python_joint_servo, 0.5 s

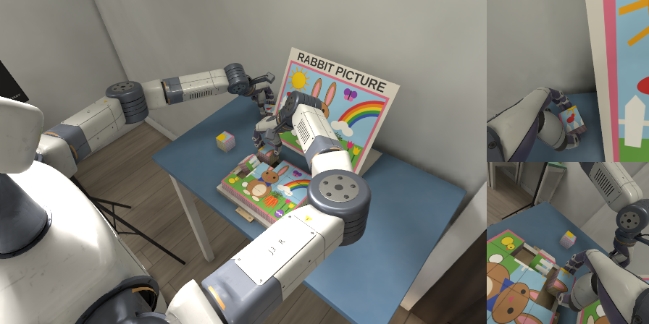R joints 88 9 -97 59 120 -56 -51, 612 72 922, 0 0 -100, 0 100 0, 40, tips 15 19 124, 24 74 125, 7 74 125, -10 43 56, -22 41 51. L joints 78 28 -83 55 55 -53 68, 789 229 893, 12 -24 -96, -90 -44 0, 54, tips 15 -12 124, 24 -81 126, 6 -81 125, -10 -40 66, -22 -39 60. Torso joints 674. Base. Camera 127 -376 1588, 44 52 -73, 69 -72 -10
right.servo_j([1.528, 0.165, -1.689, 1.033, 2.089, -0.983, -0.883])
right.gripper.move(0.040)
right.move_thumb(0.015, 0.019, 0.124)
right.move_index(0.024, 0.074, 0.125)
right.move_middle(0.007, 0.074, 0.125)
right.move_ring(-0.010, 0.043, 0.056)
right.move_little(-0.022, 0.041, 0.051)
left.servo_j([1.355, 0.491, -1.450, 0.958, 0.955, -0.919, 1.183])
left.gripper.move(0.054)
left.move_thumb(0.015, -0.012, 0.124)
left.move_index(0.024, -0.081, 0.126)
left.move_middle(0.006, -0.081, 0.125)
left.move_ring(-0.010, -0.040, 0.066)
left.move_little(-0.022, -0.039, 0.060)
torso.move(0.674)
base.move(0.000, 0.000, 0.000)

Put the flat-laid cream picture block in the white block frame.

right.servo_j([1.531, 0.203, -1.701, 1.116, 2.069, -0.957, -0.828])
right.gripper.move(0.025)
right.move_thumb(0.016, 0.040, 0.119)
right.move_index(0.023, 0.063, 0.123)
right.move_middle(0.006, 0.063, 0.122)
right.move_little(-0.021, 0.041, 0.052)
left.move_thumb(0.015, -0.013, 0.124)
left.move_little(-0.021, -0.039, 0.060)
